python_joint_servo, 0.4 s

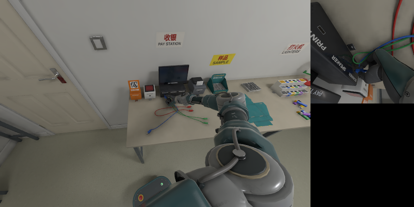R joints 51 57 -92 58 -14 12 -81, 640 -413 862, 96 25 -10, -12 6 -99, 0, tips 13 39 124, 16 57 126, 7 45 63, -10 43 56, -22 42 51. Torso joints 825. Base. Head -27 51. Camera 121 -40 1541, 56 -28 -78, -45 -89 0
arm.servo_j([0.888, 0.994, -1.604, 1.021, -0.245, 0.218, -1.412])
arm.gripper.move(0.000)
arm.move_thumb(0.013, 0.039, 0.124)
arm.move_index(0.016, 0.057, 0.126)
arm.move_middle(0.007, 0.045, 0.063)
arm.move_ring(-0.010, 0.043, 0.056)
arm.move_little(-0.022, 0.042, 0.051)
torso.move(0.825)
base.move(0.000, 0.000, 0.000)
head.move(-0.471, 0.885)

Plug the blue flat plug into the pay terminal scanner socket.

arm.servo_j([0.892, 0.994, -1.606, 1.020, -0.246, 0.215, -1.409])
arm.move_thumb(0.016, 0.055, 0.118)
arm.move_index(0.019, 0.040, 0.119)
arm.move_little(-0.022, 0.041, 0.052)
